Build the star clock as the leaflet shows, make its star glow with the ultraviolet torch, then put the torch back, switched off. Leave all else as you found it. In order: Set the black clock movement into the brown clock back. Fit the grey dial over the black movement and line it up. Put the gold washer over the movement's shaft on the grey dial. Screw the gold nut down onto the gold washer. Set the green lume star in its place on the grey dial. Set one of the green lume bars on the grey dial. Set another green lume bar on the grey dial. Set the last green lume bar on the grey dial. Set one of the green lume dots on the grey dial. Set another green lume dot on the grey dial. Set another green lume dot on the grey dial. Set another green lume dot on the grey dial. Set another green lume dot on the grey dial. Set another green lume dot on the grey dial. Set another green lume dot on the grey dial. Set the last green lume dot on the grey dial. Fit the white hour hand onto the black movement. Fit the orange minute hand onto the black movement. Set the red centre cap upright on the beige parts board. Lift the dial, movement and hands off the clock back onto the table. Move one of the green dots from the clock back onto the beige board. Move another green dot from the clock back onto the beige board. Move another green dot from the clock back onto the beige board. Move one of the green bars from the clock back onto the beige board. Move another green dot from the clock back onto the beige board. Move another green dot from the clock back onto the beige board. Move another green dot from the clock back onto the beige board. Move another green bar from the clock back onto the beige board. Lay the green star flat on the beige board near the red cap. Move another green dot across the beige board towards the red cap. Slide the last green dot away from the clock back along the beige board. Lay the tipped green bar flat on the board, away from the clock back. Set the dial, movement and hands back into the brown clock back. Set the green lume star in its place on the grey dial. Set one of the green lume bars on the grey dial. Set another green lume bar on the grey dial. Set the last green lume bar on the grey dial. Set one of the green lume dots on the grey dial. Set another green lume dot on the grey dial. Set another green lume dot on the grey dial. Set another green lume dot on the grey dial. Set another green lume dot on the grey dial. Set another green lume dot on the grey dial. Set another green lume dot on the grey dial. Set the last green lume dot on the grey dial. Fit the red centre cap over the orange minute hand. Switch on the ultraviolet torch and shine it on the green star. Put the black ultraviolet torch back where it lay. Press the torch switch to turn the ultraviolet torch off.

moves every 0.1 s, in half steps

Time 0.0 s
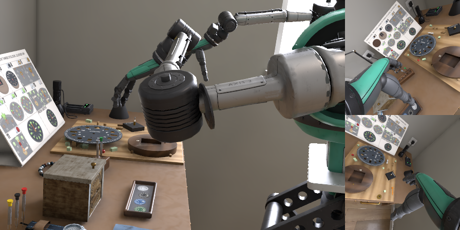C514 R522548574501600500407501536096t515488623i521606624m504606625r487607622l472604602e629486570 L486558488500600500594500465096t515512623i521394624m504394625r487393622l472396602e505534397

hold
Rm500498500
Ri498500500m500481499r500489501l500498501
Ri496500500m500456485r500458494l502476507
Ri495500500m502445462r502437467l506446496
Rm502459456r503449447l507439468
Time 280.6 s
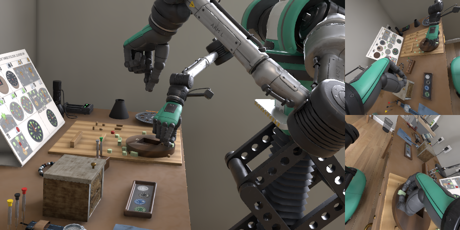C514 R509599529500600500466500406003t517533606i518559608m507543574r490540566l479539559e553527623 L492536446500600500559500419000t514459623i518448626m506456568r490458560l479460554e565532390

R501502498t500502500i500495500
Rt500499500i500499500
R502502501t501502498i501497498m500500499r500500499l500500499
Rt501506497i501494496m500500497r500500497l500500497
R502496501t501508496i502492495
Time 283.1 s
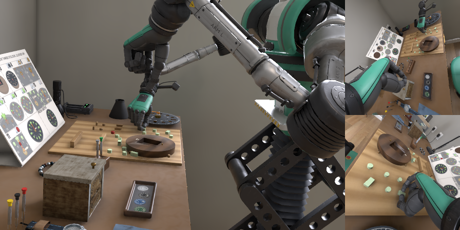C514 R484605581500600500466500406002t518534606i519557608m507545562r490542556l478541551e558518629 L492536446500600500559500419000t514459623i518448626m506456568r490458560l479460554e565532389

Rt500501500i500499500
R500500500t500499500i500501500
Rt500498500i500502500
R500498500t500497501i500503500
R500492500t500496501i500503500
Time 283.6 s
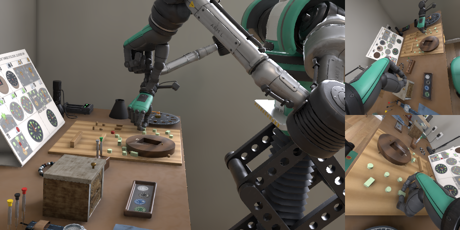C514 R484604581500600500466500406006t518532607i519559608m507545562r490542556l478541551e559518629 L492536446500600500559500419000t514459623i518448626m506456568r490458560l479460554e565532390

R500484500t500492501i499509500m500499504r500500503l500499501
R499476494500498500500t499489499i498514499m500498507r500499504l501498505
R491464476499496497500t499491500m500498508r500497505l500499504
R483454452499490494500m500500506r500499506l500499503
R473460422498484492500t499499500i499502500m500501505l500500502
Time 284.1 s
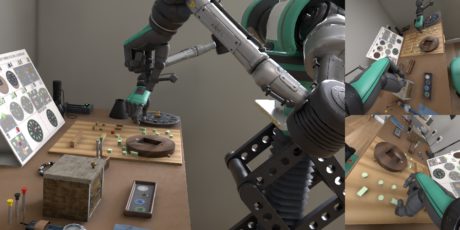C514 R482596574502600499471500404023t517520607i517574607m507543571r490540563l478540556e557518629 L492536446500600500559500419000t514459623i518448626m506456568r490458560l479460554e565532390

R465472401497480489500r500501503
R460484390497478489500r500500502l501500502
R459492388497476489500e412530429
R462504387498476487500l500500502e412526418
R465512394497478489500r500500501e417526409
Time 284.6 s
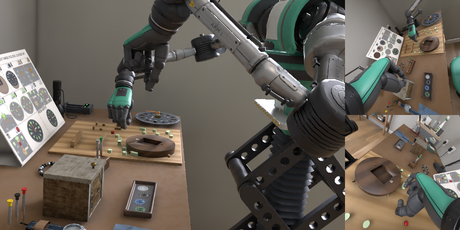C514 R472594545514599499491500400023t516520607i516574608m507544574r490540565l479540558e536526612 L492536446500600500559500419000t514459623i518448626m506456568r490458560l479460554e565532390

R474522420499482490500
R482522449500488496500
R493516477501494498500
R499506494
hold
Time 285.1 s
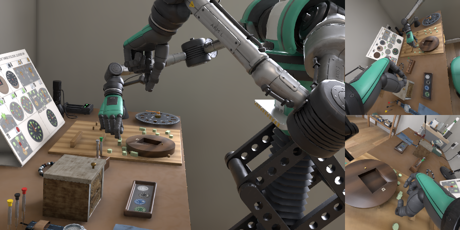C514 R469598536518598500499500400024t516520607i516574608m507544574r490540566l478540559e527530599 L492536446500600500559500419000t514459623i518448626m506456568r490458560l479460554e565532390

hold
R502512501
R501522503500498500500
R501528503
R502526501
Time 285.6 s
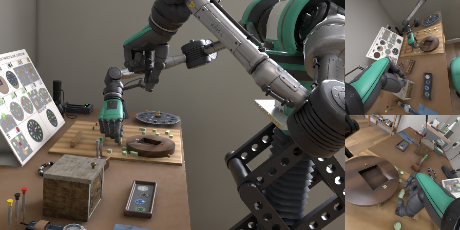C514 R469603537518598500500500400024t516520607i516574608m507544574r490540566l478540559e527531598 L492536446500600500559500419000t514459623i518448626m506456568r490458560l479460554e565532390

R503522499
R501514498
R498508499
R499506502
hold
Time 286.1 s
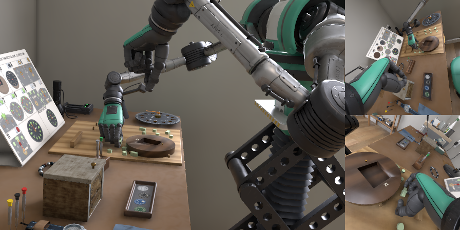C514 R469606537518598500500500400023t516520606i516574608m507544574r490540566l478540559e527533596 L492536446500600500559500419000t514459623i518448626m506456568r490458560l479460554e565532390

hold
hold
Rt501505500i501495500
R500498500
Ri501495500
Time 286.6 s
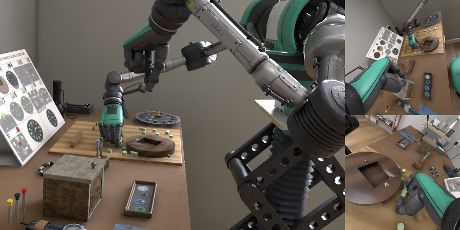C514 R469606537518598500500500400017t517524606i517569608m507544574r490540566l478540559e527533597 L492536446500600500559500419000t514459623i518448626m506456568r490458560l479460554e565532390

R501500498i500495500
Rt500501500i500495500
Rt500502500i500495500
R500500500t501503500i501495500
Rt501504500i501495500
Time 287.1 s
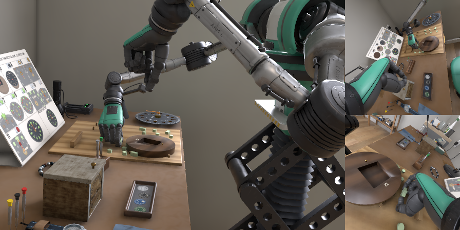C514 R469606536518598500500500400010t517527607i518562608m507544574r490540566l478540559e527533596 L492536446500600500559500419000t514459623i518448626m506456568r490458560l479460554e565532390

Rt500504500i500495500
Rt500504500i500495500
Rt500504500i501495500
Rt500500499i500499499
R500496500t500503498i501496497m500500499r500500498l501500499
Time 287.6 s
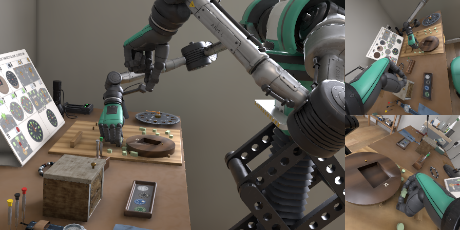C514 R469606536518598500500500400006t517530607i518558608m507544574r490540566l478540559e527533596 L492536446500600500559500419000t514459623i518448626m506456568r490458560l479460554e565532390

R501488503499500502500t500506496i501494495m500500497r500500497l501500497
R502472513499500513500t500507497i501493496
R503462525499502528500t500507497i501491496m500500497r500500497
R507464546501502548500i502491496m500500497r500500497l500500498e558470590
R508472564500502561500m500500497l500501498
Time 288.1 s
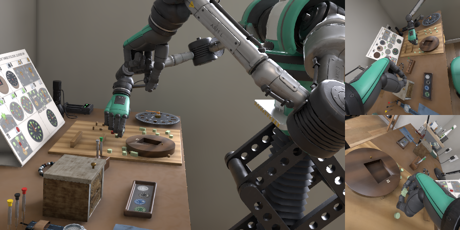C514 R469599543492600500499500400004t518533606i518559608m507544569r490540561l479540555e534529608 L492536446500600500559500419000t514459623i518448626m506456568r490458560l479460554e565532390

R510486575500502568500i502491495m500500497r500500497l500501498
R509498576502502569500
R509512574502500569500m500500497r500501497l500501498
R507522568500500568500
R505526550499500556500m500500497r500501498l500501498
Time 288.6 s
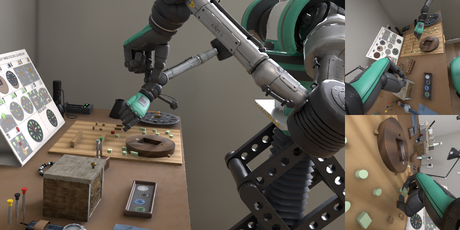C514 R469599562437577501499500400003t518533606i519559608m507544565r490541558l478541552e557523627 L492536446500600500559500419000t514459623i518448626m506456568r490458560l479460554e565532390

R503528530501502540500
R499522516m500501498r499501498l500500499
R501516506500502507500
R500508500
R501508498
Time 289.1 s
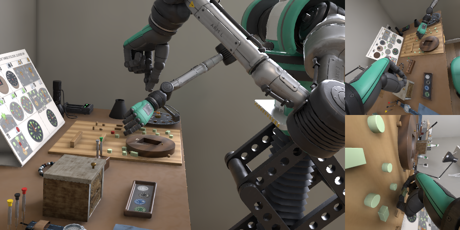C514 R469603564427568501498500400004t518533606i519559608m507545563r490542556l478542551e563527627 L492536446500600500559500419000t514459623i518448626m506456568r490458560l479460554e565532390

hold
R500502500
hold
hold
Rt500504498i501493496r500501500
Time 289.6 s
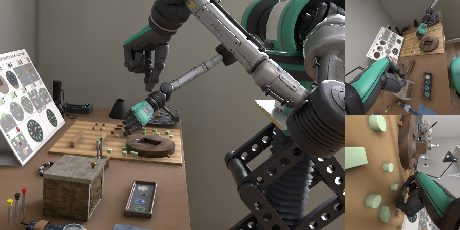C514 R469604564427568501498500400004t518533606i519559608m507545563r490542556l478542551e563527627 L492536446500600500559500419000t514459623i518448626m506456568r490458560l479460554e565532390

R500502500t500501500i500497499
Rt500499500i500501500r500499500
Rt500498500i500501500r500499500
Rt500498500i500502500
Rt500497500i500502500
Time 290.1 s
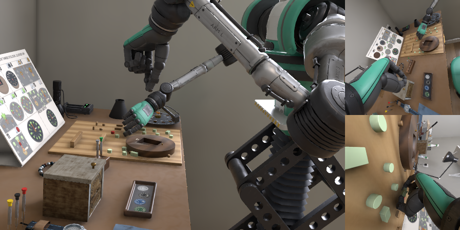C514 R469604564427568501498500400007t518531606i518561609m507545563r490542556l478542551e563528627 L492536446500600500559500419000t514459623i518448626m506456568r490458560l479460554e565532390

Rt499494500i499508500m500499502r500500501l500499501
R500498500t499489501i499514499m500499505r500499502l500499504
R500492500i498514498m500498507r500499505l500499503
R500484500t499496500i499506499m500499507l501499505
R500474500i499500500m499500506l501499504
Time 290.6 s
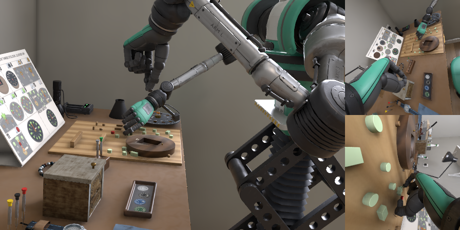C514 R469602564427568501498500400023t517520607i517575607m507543571r490540561l478540556e563526627 L492536446500600500559500419000t514459623i518448626m506456568r490458560l479460554e565532390

R500468500r500501504l501499504
R500476500i500498500
R501490498m500500501r500500503
Rl500500501
Rr500499501
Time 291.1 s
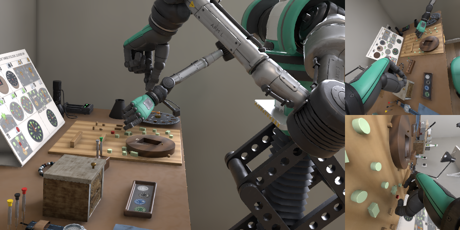C514 R469598564427568501498500400022t516521607i517572607m506543574r490541565l478539559e563523629 L492536446500600500559500419000t514459623i518448626m506456568r490458560l479460554e565532390

R500498496501498498500t500503500i500497500r500500501
R503486469502490489500t501505500i501495500r500500501e476488497
R506474438502480478500e460490489
R506476410503468462500i501496500e437508473
R509490390505458449500t500502500i500498500
